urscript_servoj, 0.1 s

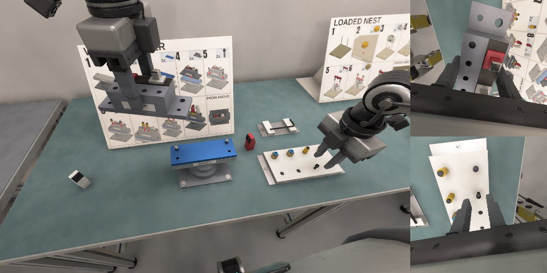R joints 91 97 -103 130 -98 80 -61, 280 -383 928, 0 0 -100, -100 -7 0, 27. L joints 121 20 -100 96 -61 88 -38, 398 33 1126, 0 0 -100, 93 -37 0, 58. Torso joints 440. Base. Head -13 50. Camera 116 -18 1309, 63 -15 -76, -23 -97 0
servoj([1.5834, 1.6987, -1.8053, 2.2626, -1.7187, 1.4024, -1.0614]) # right
rq_move(192) # right
servoj([2.1039, 0.3404, -1.7481, 1.6786, -1.0731, 1.5383, -0.6624]) # left
rq_move(121) # left
set_torso([0.440])
set_base([0.000, 0.000, 0.0000])
set_head([-0.2310, 0.8679])

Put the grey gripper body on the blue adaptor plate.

servoj([1.5824, 1.7004, -1.8067, 2.2635, -1.7201, 1.3997, -1.0620]) # right
servoj([2.1158, 0.1596, -1.7471, 1.6131, -1.0430, 1.4812, -0.3907]) # left
rq_move(144) # left
set_base([0.000, 0.000, -0.0001])
